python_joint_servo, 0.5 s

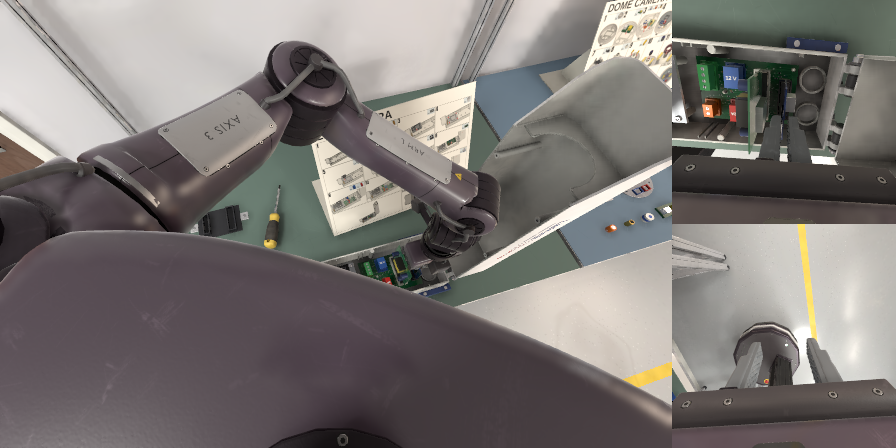R joints 66 135 -102 121 -57 0 -46, 109 -540 1054, -1 0 -100, -87 -50 0, 50. L joints 78 -10 -116 79 -65 -7 35, 359 -102 944, 0 1 -100, 59 -81 0, 7. Torso joints 920. Base. Head 20 66. Camera 109 16 1607, 38 14 -91, 34 -94 0
right.servo_j([1.160, 2.362, -1.787, 2.108, -0.991, 0.000, -0.811])
right.gripper.move(0.050)
left.servo_j([1.368, -0.166, -2.021, 1.372, -1.128, -0.123, 0.614])
left.gripper.move(0.007)
torso.move(0.920)
base.move(0.000, 0.000, 0.000)
head.move(0.349, 1.151)

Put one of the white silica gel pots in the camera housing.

right.servo_j([1.160, 2.364, -1.785, 2.113, -0.992, -0.002, -0.808])
left.servo_j([1.438, 0.177, -1.908, 1.728, -1.167, -0.191, 0.889])
left.gripper.move(0.009)
